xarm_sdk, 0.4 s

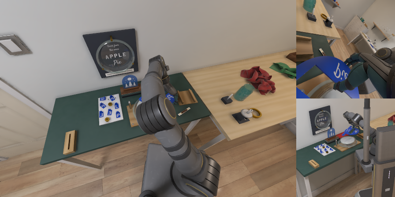R 411 99 946, 2 0 -100, -62 -78 -1, 59, tips 12 4 104, 20 76 106, 5 76 105. Base. Camera 13 169 1460, 59 8 -80, 13 -99 0
arm.set_servo_cartesian([410.5, 99.2, 946.2, -179.2, -0.7, -38.7])
arm.set_gripper_position(621)
arm.move_thumb(12.3, 4.3, 104.4)
arm.move_index(19.6, 75.8, 105.5)
arm.move_middle(5.5, 75.9, 104.9)
base.move(0.0, 0.0, 0.0)

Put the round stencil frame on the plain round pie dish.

arm.set_servo_cartesian([341.0, 185.4, 930.6, -179.4, 0.0, -64.7])
arm.set_gripper_position(464)
arm.move_thumb(13.6, 22.3, 103.7)
arm.move_index(19.1, 67.1, 105.6)
arm.move_middle(4.7, 67.5, 104.1)
base.move(0.0, 0.1, 0.0)
